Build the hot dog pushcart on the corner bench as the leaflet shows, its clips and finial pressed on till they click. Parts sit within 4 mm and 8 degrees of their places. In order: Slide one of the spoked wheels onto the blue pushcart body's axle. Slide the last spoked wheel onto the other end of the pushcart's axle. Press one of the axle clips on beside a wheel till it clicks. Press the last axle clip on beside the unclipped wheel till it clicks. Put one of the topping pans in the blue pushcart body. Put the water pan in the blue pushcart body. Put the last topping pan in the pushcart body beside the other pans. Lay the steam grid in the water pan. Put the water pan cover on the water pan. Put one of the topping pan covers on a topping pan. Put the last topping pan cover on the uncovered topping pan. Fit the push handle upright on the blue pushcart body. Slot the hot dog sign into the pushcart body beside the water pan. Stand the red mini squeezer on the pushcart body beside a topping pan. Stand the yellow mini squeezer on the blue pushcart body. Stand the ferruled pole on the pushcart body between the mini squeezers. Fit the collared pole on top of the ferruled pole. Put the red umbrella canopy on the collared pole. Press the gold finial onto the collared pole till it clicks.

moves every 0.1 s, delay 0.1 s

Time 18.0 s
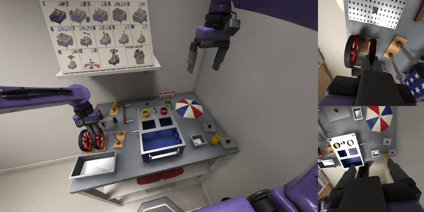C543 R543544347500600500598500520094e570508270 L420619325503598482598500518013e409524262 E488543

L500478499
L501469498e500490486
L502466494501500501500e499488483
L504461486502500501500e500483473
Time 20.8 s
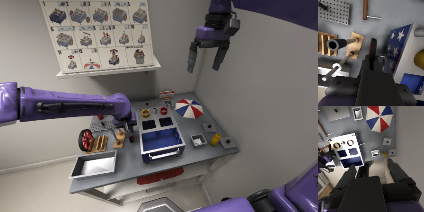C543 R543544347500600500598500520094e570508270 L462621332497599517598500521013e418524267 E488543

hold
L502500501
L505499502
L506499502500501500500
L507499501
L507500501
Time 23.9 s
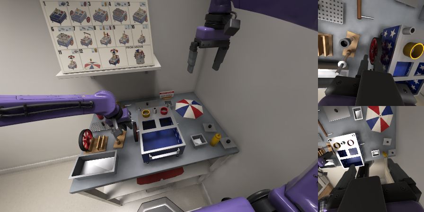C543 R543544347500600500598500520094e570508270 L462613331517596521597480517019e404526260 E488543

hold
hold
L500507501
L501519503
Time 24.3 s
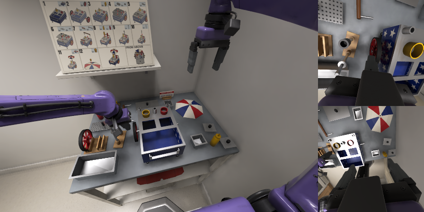C543 R543544347500600500598500520094e571508270 L462613331517596521597480516000e404526260 E488543

L501529505
L500532506e504512517
L503526506
L508517504
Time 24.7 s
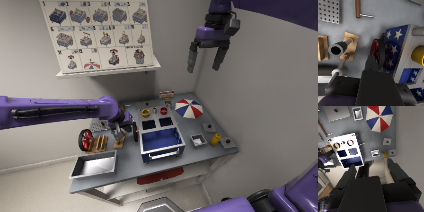C543 R543544347500600500598500520094e570508270 L462622332517596520597480516000e405529265 E488543

L511507503
L512502503
L510500502
L509500502
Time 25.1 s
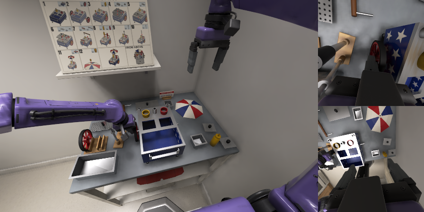C543 R543544347500600500598500520094e570508270 L465626334517596520597480516000e408530268 E488543

L507500501
hold
hold
hold
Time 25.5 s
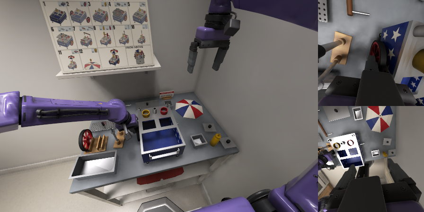C543 R543544347500600500598500520094e571508270 L468626334517596521597480516000e410530270 E488543

hold
L497486497
L493471494
L492458493e486489477
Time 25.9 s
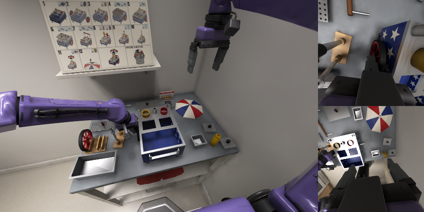C543 R543544347500600500598500520094e570508270 L467624333517596521597480516000e410530269 E488543

L493454493e487490478
L495450495e490490479
L498445498e495488481
L499442500e499488482
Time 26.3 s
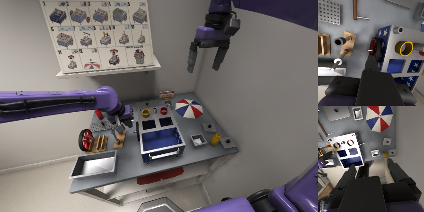C543 R543544347500600500598500520094e570508270 L465607331517596521597479516000e405525261 E488543

L500444500e502489485
L500461500
L500481500
hold
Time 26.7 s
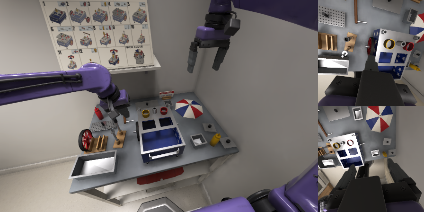C543 R543544347500600500598500520094e570508270 L465590331517596521597480516000e405521255 E488543

hold
L500500500
B500500499
B500500489
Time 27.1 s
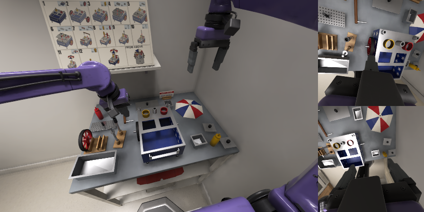C543 R543544347500600500598500520094e570508270 L465589331517596521597480516000e405521255 E488543

B500500472
R502500500 L502500500 B500500454
B500500444
B500500441
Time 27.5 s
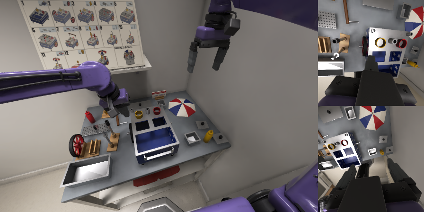C543 R543544347500600500598500520094e570508271 L465589331517596521597479516000e405521252 E488543

L501500500 B500500447
B500500461
L498500500 B500500480
hold
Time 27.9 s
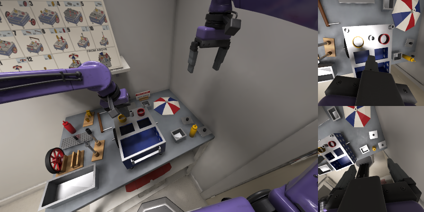C543 R543544347500600500598500520094e570508270 L465589331517596521597480516000e405521254 E488543

R497500500 L497500500
hold
hold
hold
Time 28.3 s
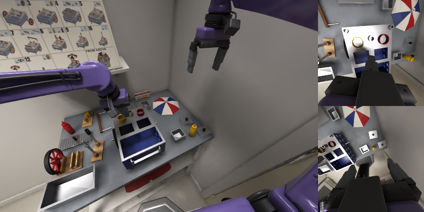C543 R543544347500600500598500520094e571508270 L465589331517596521597480516000e405521255 E488543

L480503492496499500534
L459507485492497501500
L444509479490496501500e470511481
L441510478489496501500
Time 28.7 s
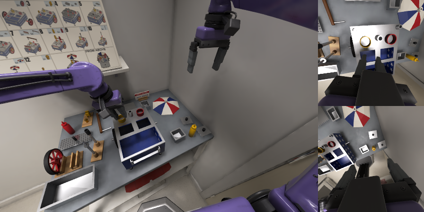C543 R542544347500600500598500520094e570508270 L456591328516598515596481519034e401522252 E488543

L442510478488496500500
L443510478488496501500
L443509478488497501500e478513482
L442509477488497502500e479514483
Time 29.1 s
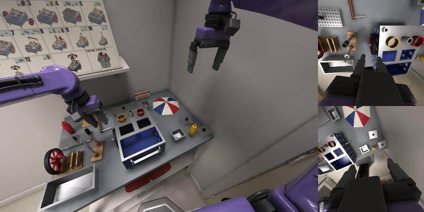C543 R542544347500600500598500520094e570508270 L435594321515599503595485526034e392526245 E488543

L441509477488496501500e481514484
L441509477488496501500e484512485
L442509478488496501500e487512487
L442509478488496502500e489511489
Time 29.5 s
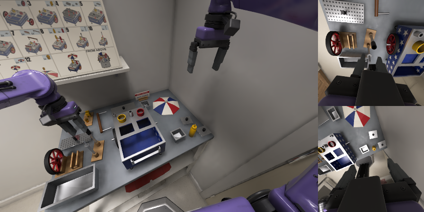C543 R543544347500600500598500520094e571508270 L415597313515598490594489532034e384532239 E488543

L442508478488496502500e491510491
L442508478488496502500e492508494
L442509478488497502500e494507496
L445508479489497502500e495507499
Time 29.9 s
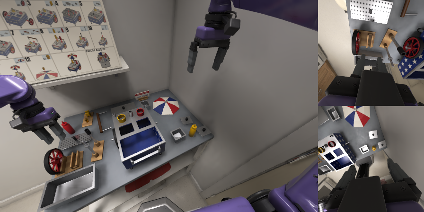C543 R542544347500600500598500520094e570508270 L394600305514596477592495538034e380536235 E488543

L462506485492498501500
L481502493
hold
hold
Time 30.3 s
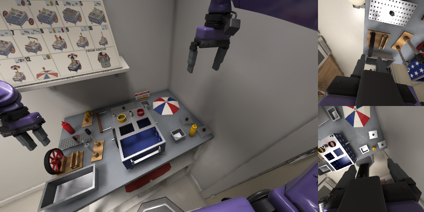C543 R543544347500600500598500520094e571508270 L382602300515594469592499540034e379538235 E488543

hold
L501513497500499501500
L501525495
L502532494
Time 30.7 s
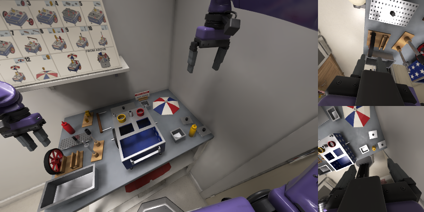C543 R542544347500600500598500520094e570508270 L382604300514594469591500541034e379538235 E488543

L502530495
L502526496e493512499
L502522497e493512499
L502517498
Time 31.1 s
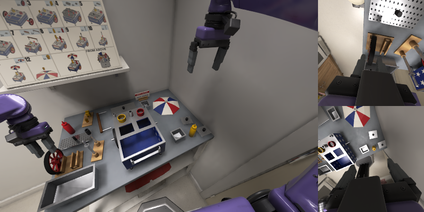C543 R542544347500600500598500520094e570508270 L382615298514594468591500541034e376542234 E488543

L501513498
hold
L500503499
hold
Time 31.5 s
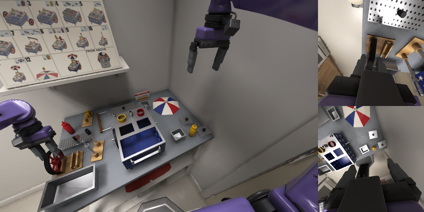C543 R542544347500600500598500520094e571508270 L383620298514594469591500541034e375545234 E488543

hold
L500500500500500500466
hold
hold
hold
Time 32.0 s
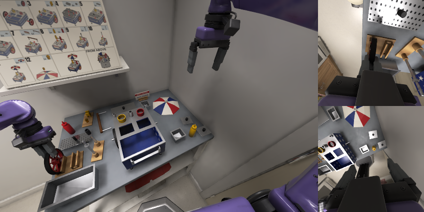C543 R542544347500600500598500520094e570508270 L383620298514594469591500541014e375545234 E488543

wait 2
Le497506498
Le492517496
L501500500e489525495
Le488529494
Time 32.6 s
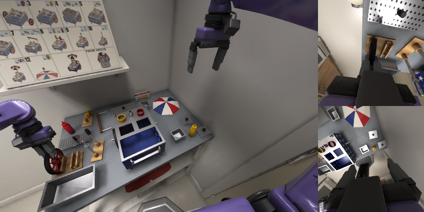C543 R542544347500600500598500520094e570508270 L383620298514594469591500541014e373547233 E488543

Le490527496
Le492525498
Le494522498
Le494523497
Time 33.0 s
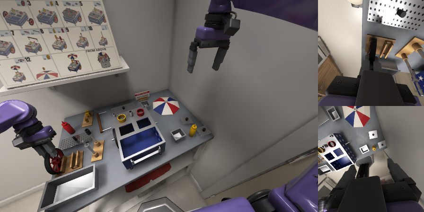C543 R542544347500600500598500520094e570508270 L383620298514594469591500541014e370557232 E488543

L499493500
L499483499
L502473500e501495500
L505467502
